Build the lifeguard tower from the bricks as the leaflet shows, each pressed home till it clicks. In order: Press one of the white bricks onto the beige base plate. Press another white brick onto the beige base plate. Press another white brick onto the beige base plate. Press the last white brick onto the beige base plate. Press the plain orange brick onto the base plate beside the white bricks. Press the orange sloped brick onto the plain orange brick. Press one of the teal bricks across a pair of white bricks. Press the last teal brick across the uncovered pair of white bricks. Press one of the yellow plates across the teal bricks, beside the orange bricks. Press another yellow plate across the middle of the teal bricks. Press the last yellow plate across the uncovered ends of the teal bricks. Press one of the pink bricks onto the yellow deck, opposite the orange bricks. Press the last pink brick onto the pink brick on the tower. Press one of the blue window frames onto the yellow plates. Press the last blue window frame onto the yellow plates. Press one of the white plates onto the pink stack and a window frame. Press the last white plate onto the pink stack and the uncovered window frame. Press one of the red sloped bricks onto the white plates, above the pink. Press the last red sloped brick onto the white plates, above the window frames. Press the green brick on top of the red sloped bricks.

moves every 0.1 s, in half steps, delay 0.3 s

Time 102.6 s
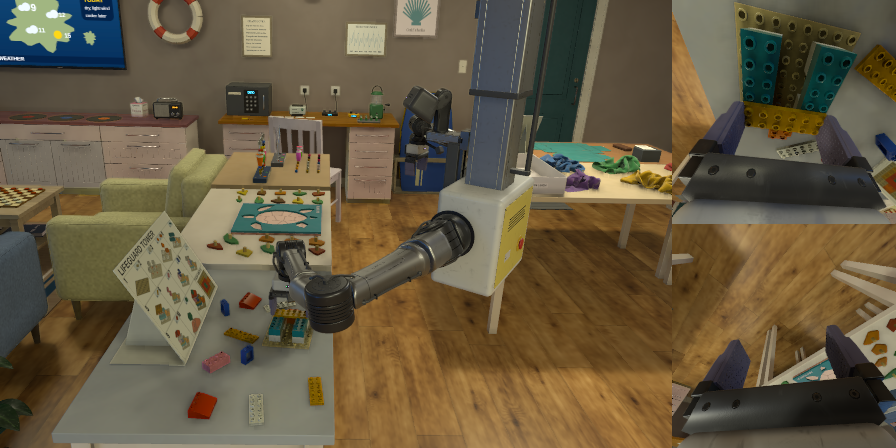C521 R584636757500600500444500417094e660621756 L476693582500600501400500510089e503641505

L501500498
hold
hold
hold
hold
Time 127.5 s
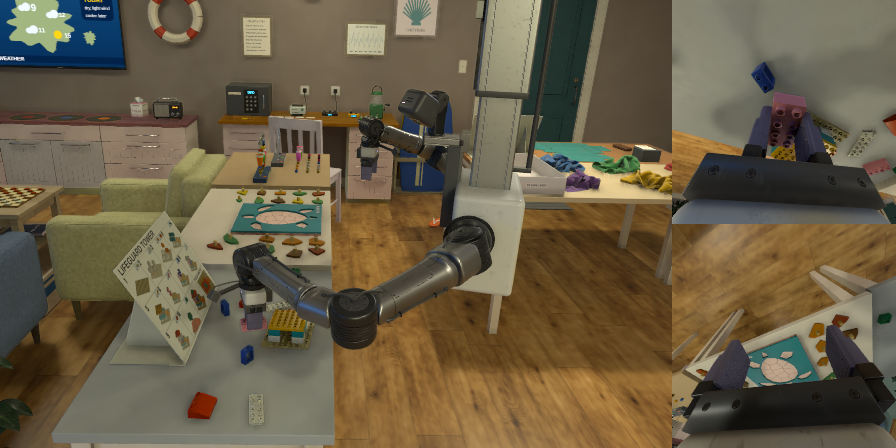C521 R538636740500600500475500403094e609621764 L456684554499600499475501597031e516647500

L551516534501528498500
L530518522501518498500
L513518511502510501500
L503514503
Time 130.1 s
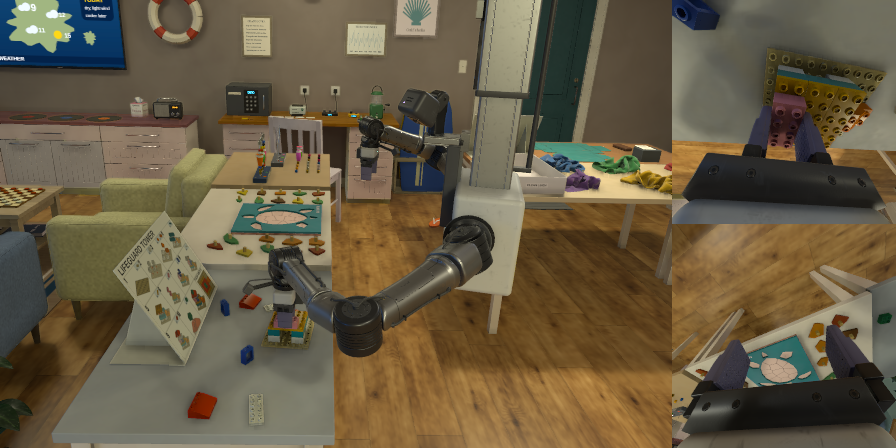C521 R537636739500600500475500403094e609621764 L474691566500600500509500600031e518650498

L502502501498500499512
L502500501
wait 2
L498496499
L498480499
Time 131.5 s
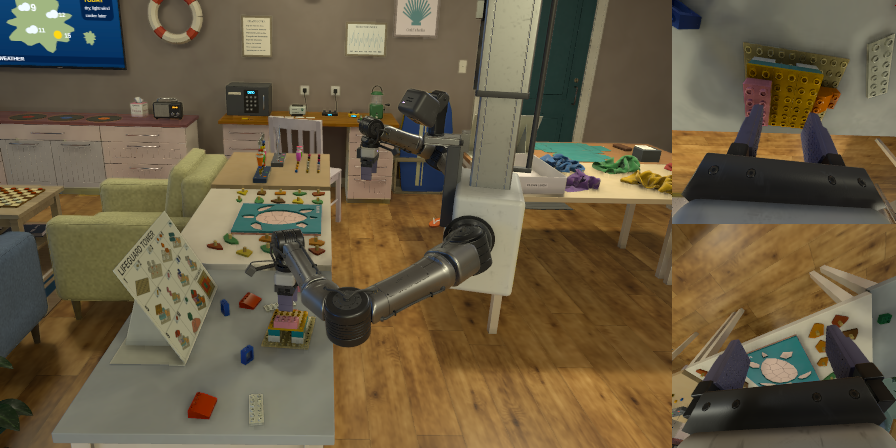C521 R538636739500600500475500403094e609621764 L474682578500600499515501599049e511649506

L508522614502514501500
L506524614500514500500
L506522614500512500500
L507522612502512501500
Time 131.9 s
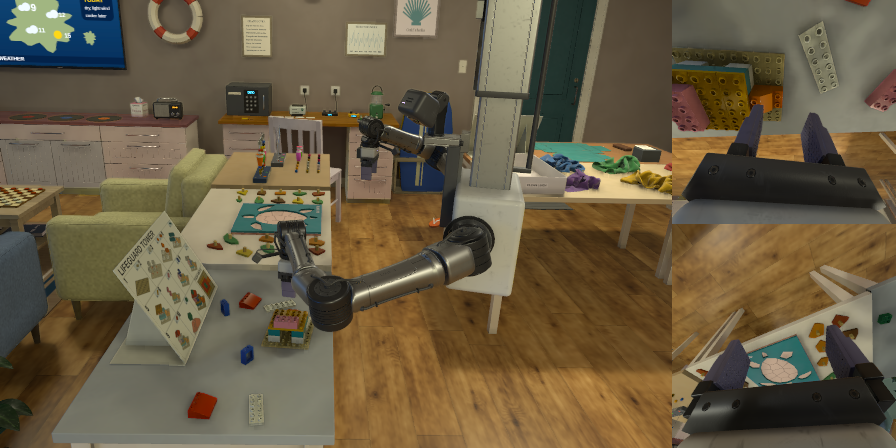C521 R538636740500600500475500403094e609621764 L475685602500600500523500597049e502652526

L507524605502512501500
L505524589500510500500
L504522574500508500500
L502520550501506503500
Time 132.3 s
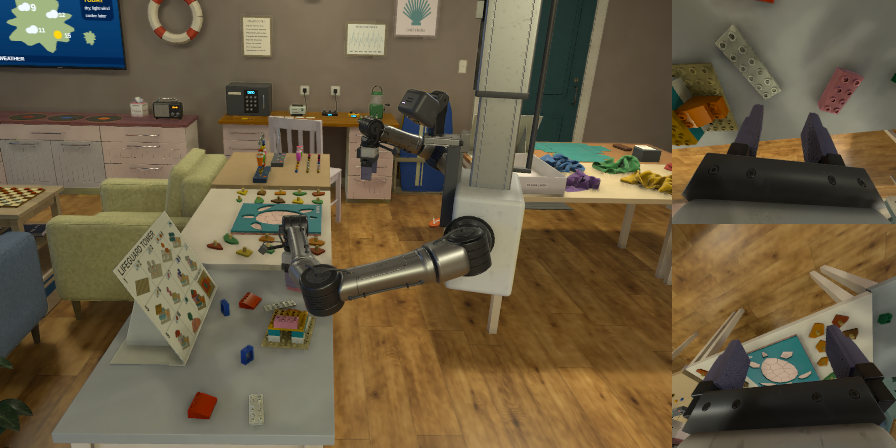C521 R538636740500600500475500403094e609621764 L476690625501600500532500595049e498654547

L502518529
L500510511500502500500
L499504502
hold
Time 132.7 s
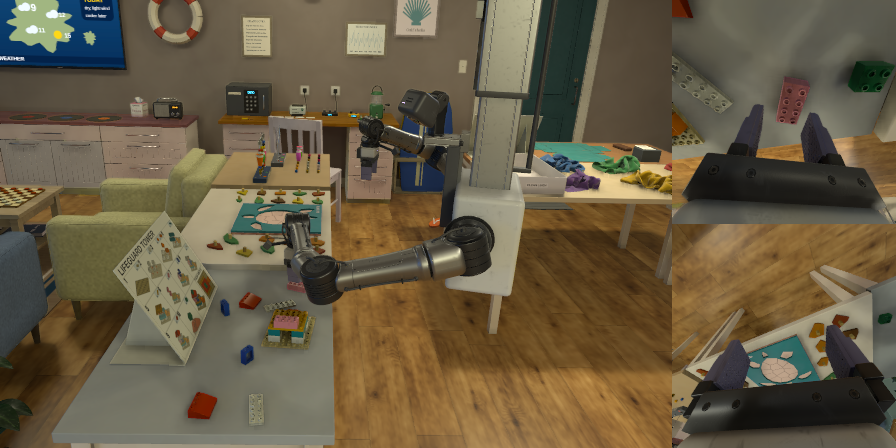C521 R538636740500600500475500403094e609621764 L477695641500600500538500593049e498656562

L500500500
L500502500
L499512502502500501500
L497522501
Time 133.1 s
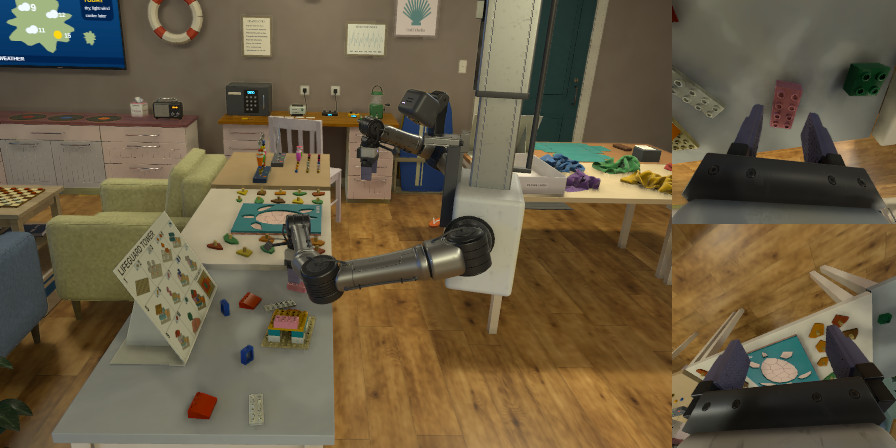C521 R538636740500600500475500403094e609621764 L477696643500600500539500592049e498657564

L500530500
L500530500499500502490
L500526500
L500516500500500500500
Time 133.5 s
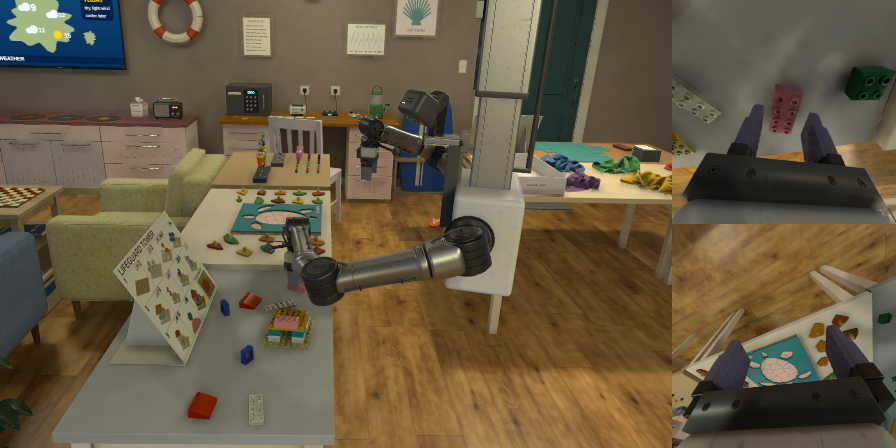C521 R538636740500600500475500403094e609621764 L477699643500600500539500592049e498658564

L500508500
hold
hold
L500500500500500500462
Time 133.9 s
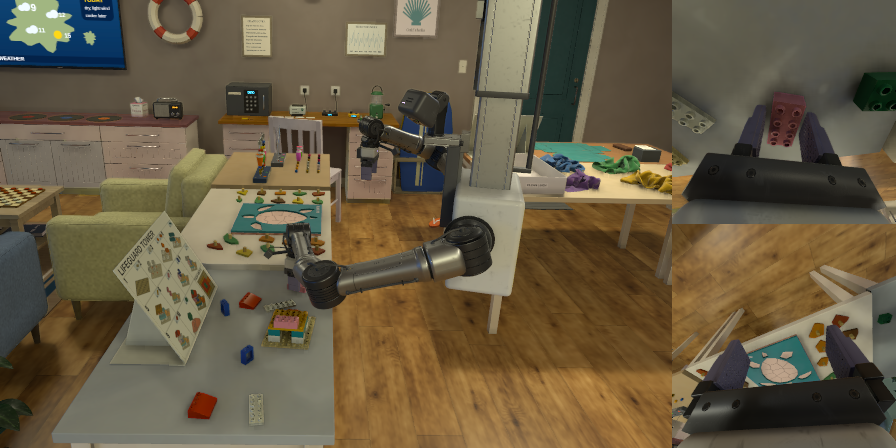C521 R538636740500600500475500403094e609621764 L477704643500600500539500592039e499660564

hold
hold
hold
hold
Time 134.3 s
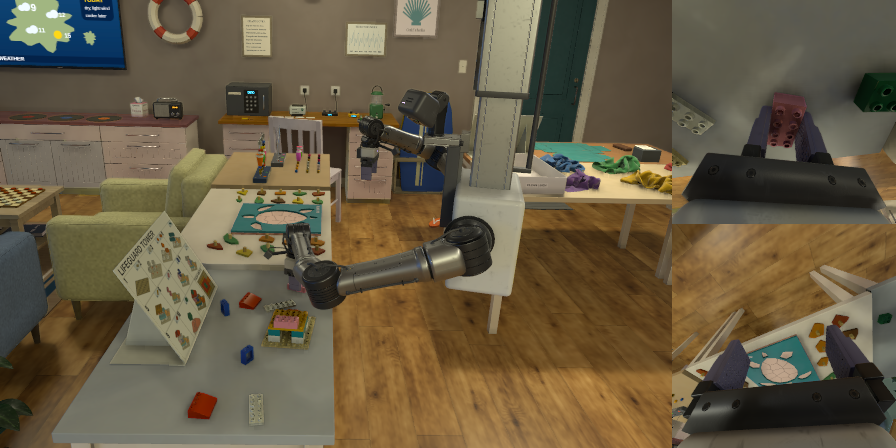C521 R538636740500600500475500403094e609621764 L477704643500600500539500592031e499660564

hold
L499486491500498500500
L498472478500496500500
L496464449500494500500e492480448
L494466419500490500500e494480421
L494468397500488500500
L494468391500488500500
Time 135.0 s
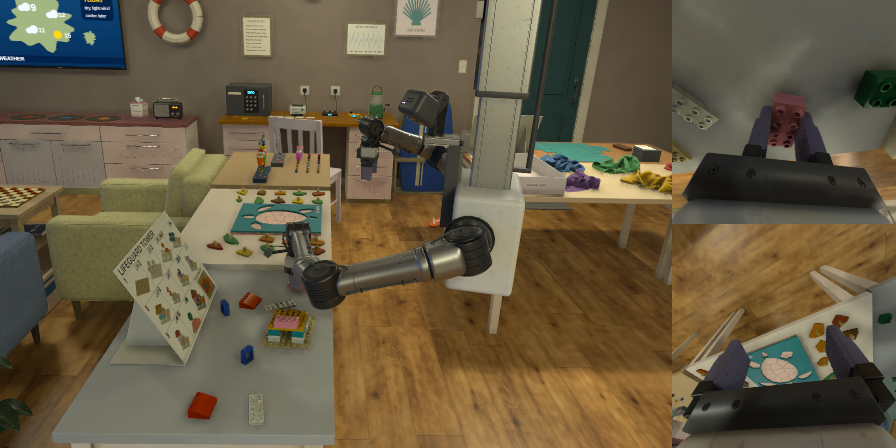C521 R538636740500600500475500403094e609621764 L477701641500600500538500593031e499659562

L496468392498488499500
L494468391499488497500
L494468391499488497500
L494470391500488500500
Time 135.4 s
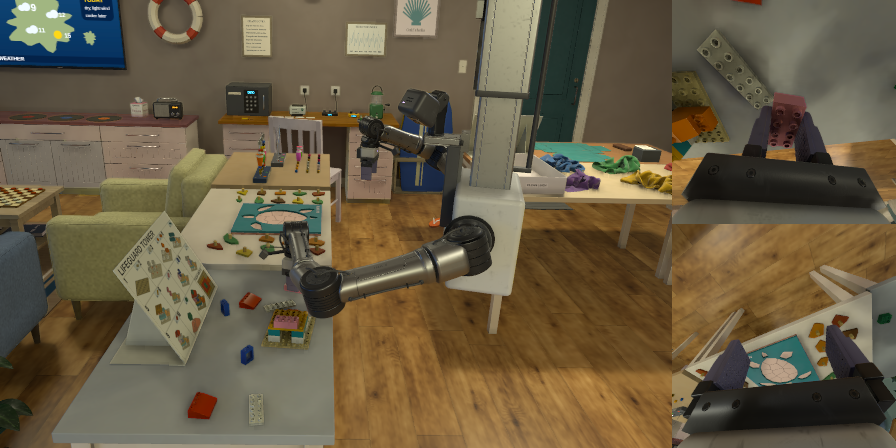C521 R538636739500600500475500403094e609621764 L476694622499600501530500595031e499656543

L494470391500488500500
L494472391500488500500
L494474393498488499500
L494480397498488499500
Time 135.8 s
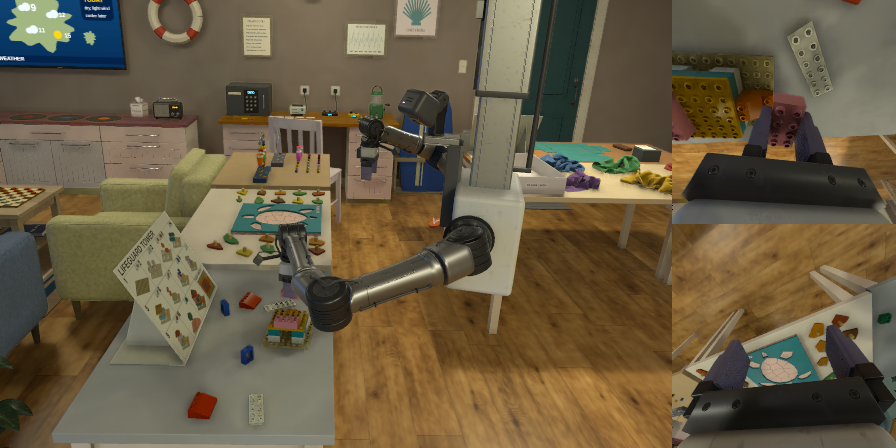C521 R538636740500600500475500403094e609621764 L475687599499600501522500598031e503652523

L495486411500490500500
L496496426500492500500
L498506454500494500500
L498514478
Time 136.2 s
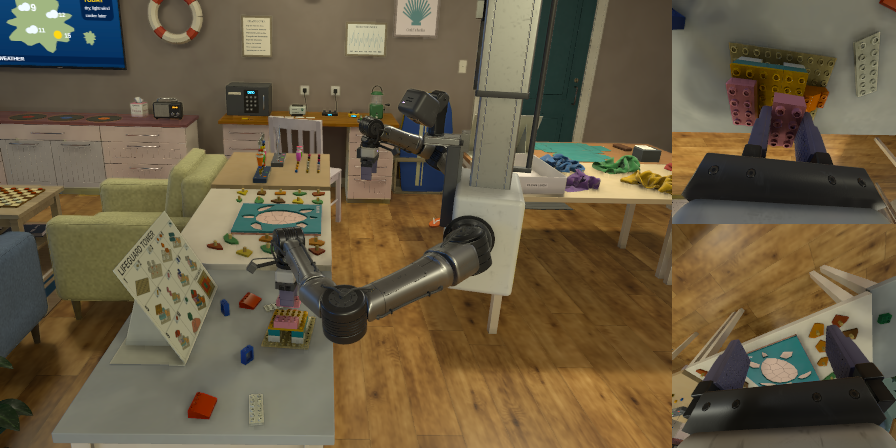C521 R538636740500600500475500403094e609621764 L474682577499600500513500599031e512648506

L498514493
L499510497
L500504500
hold
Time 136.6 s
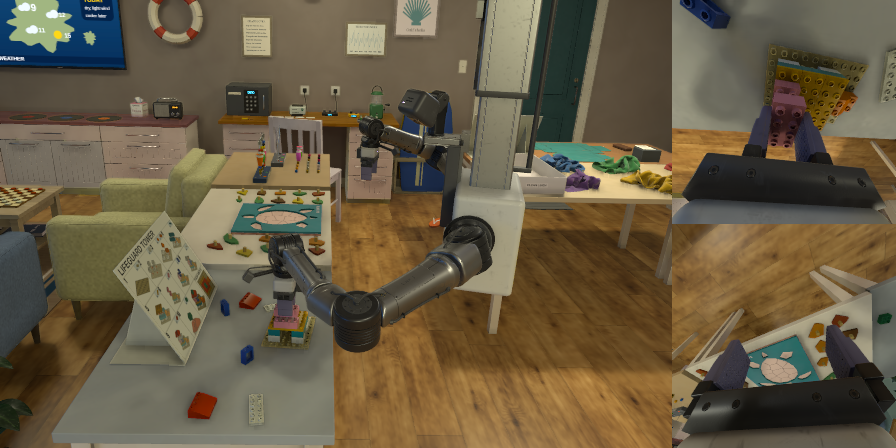C521 R538636739500600500475500403094e609621764 L474683566499600501509500600031e518647498

hold
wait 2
L499504502
L499506502
L500506500
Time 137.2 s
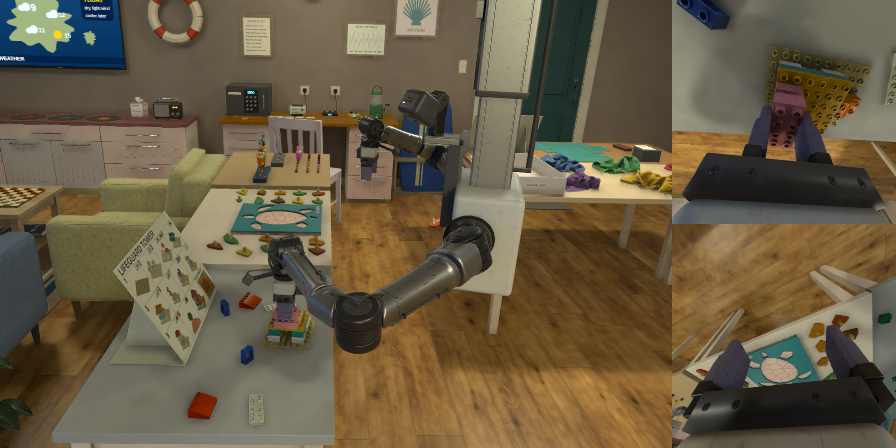C521 R538636740500600500475500403094e609621764 L474684566499600500509500600031e518648497

L500504500
L500506500
L500506500
hold
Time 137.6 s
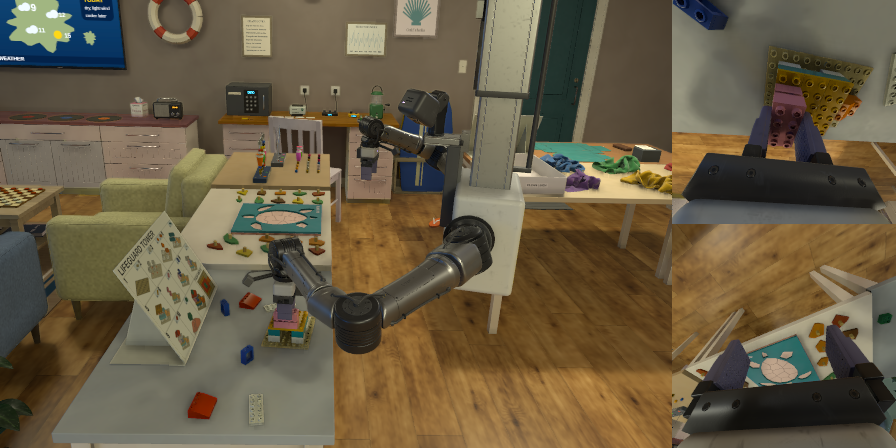C521 R538636740500600500475500403094e609621764 L474685566499600500509500600031e518648498

hold
L500512500
L500518500
L500522500
L500528500
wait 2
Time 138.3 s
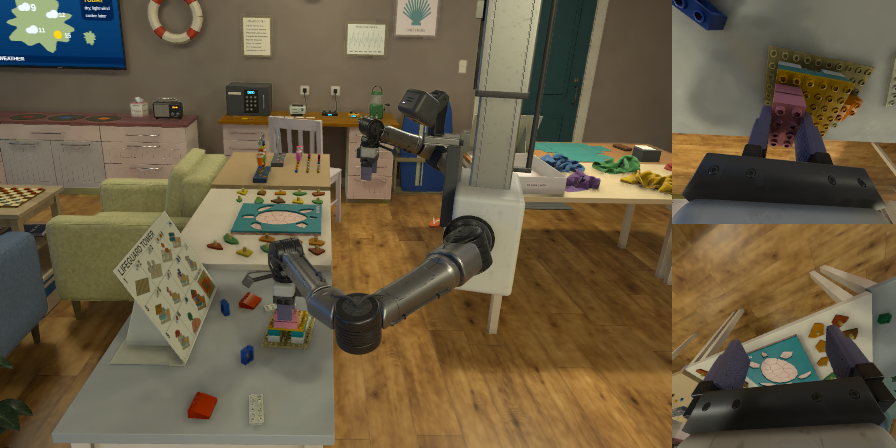C521 R537636739500600500475500403094e609621764 L474685566499600501509499600031e518648498

L502512501498498499510
L502504501498498499512
L502500501
hold
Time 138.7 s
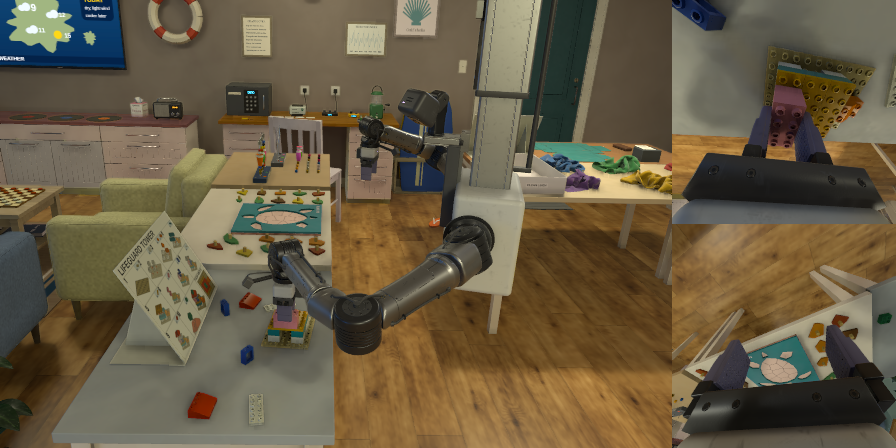C521 R537636739500600500475500403094e609621764 L474686566499600501509499600031e518649498

hold
hold
hold
L500498500
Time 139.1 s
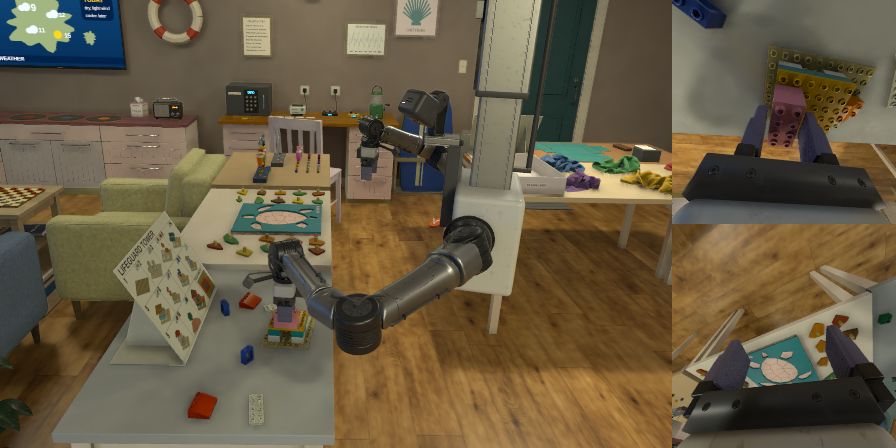C521 R538636740500600500475500403094e609621764 L474686566500600500508500600043e518649498

L500484500e499486497
L497468497500498500500
L484454485500480500500
L469454469500458500489
L454470453500442500500
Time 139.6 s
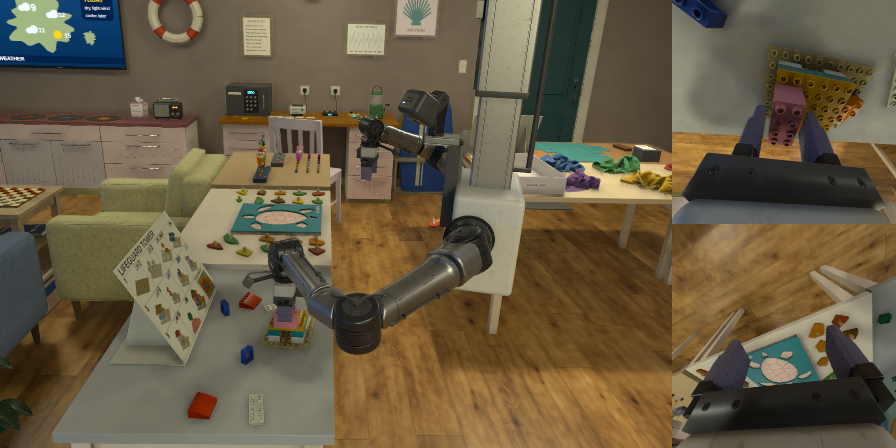C521 R538636740500600500475500403094e609621764 L474685566500600500508500600043e518648498

L443496442500436500500
L436516437500434500500
L438526438500434500500
L444536445500438500500
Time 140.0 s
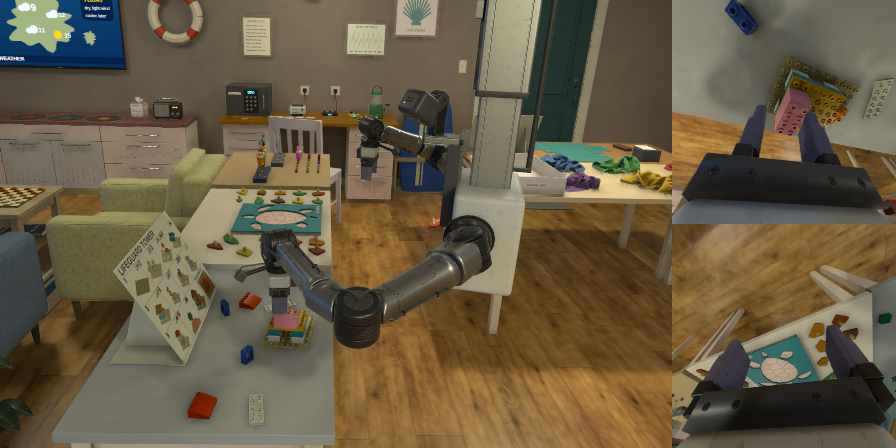C521 R538636740500600500475500403094e609621764 L468677561500600500483500599041e518644497

L450544451500442500500
L464550465500448500500
L478550479499458502500
L491540490499470502500
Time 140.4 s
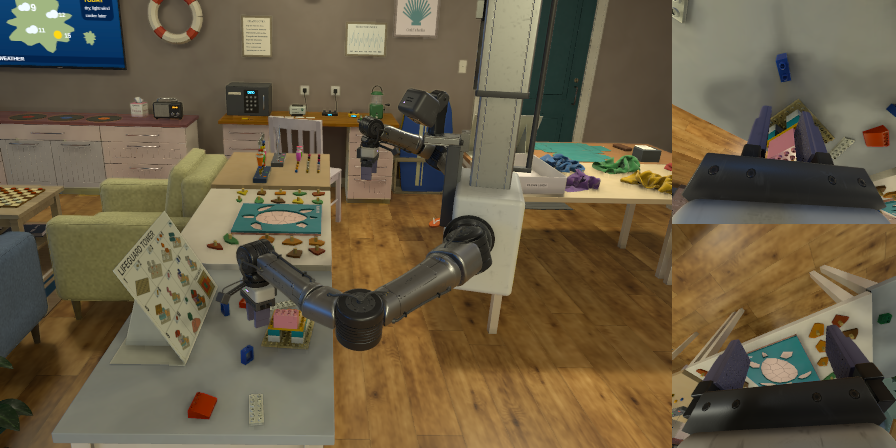C521 R538636740500600500475500403094e609621764 L456681548500600500441500581032e519646496

L497528497500480500500
L498514499500490500500
hold
hold
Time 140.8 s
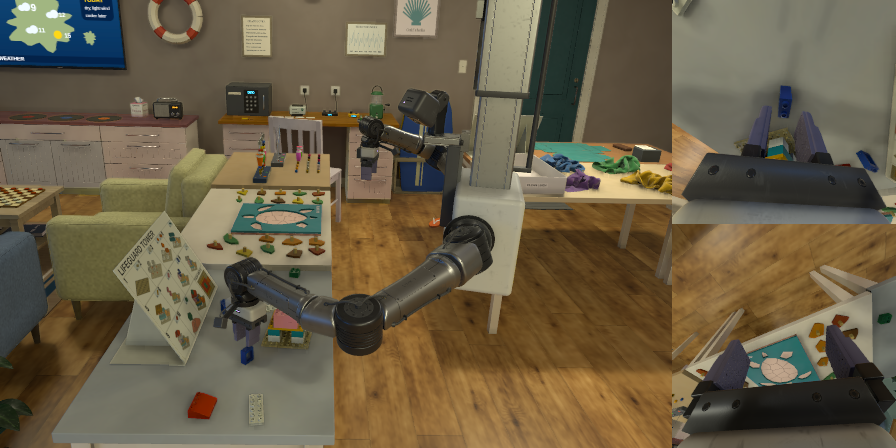C521 R538636740500600500475500403094e609621764 L451691543500600500419500559032e519649497

L502500501500500500500
hold
hold
L498516499498500499500
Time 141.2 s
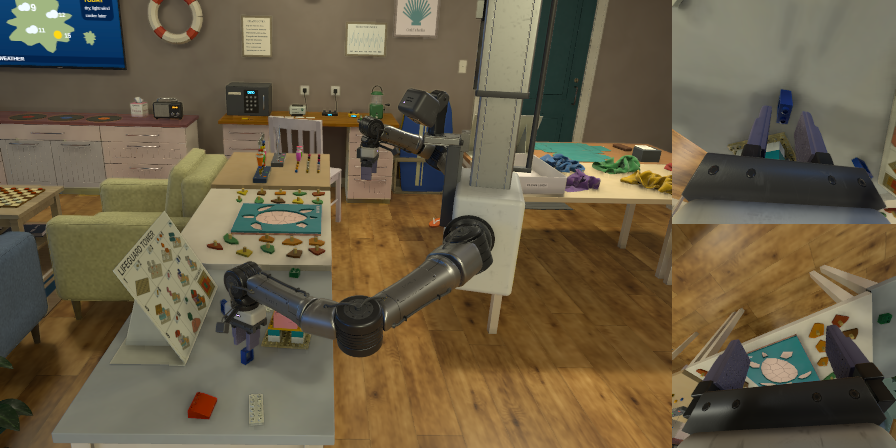C521 R538636740500600500475500403094e609621764 L451693543500600500416500555032e519650497

L498532499
L499542502e499508504
L502540501500498500491
L500532500
